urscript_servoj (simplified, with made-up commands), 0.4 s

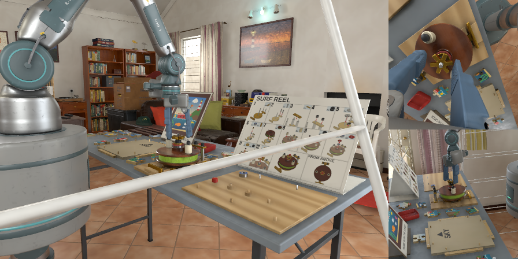R joints 3 29 124 0 28 -51, 466 -25 925, -1 0 -100, -74 67 1, 56. Torso joints 226. Base. Camera -56 -884 1111, 58 80 -16, 81 -59 1
servoj([0.0571, 0.4999, 2.1628, -0.0009, 0.4887, -0.8891])
rq_move(97)
set_torso([0.226])
set_base([0.000, 0.000, 0.0000])

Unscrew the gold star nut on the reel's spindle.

servoj([0.0351, 0.5349, 2.0916, -0.0009, 0.5239, 0.1208])
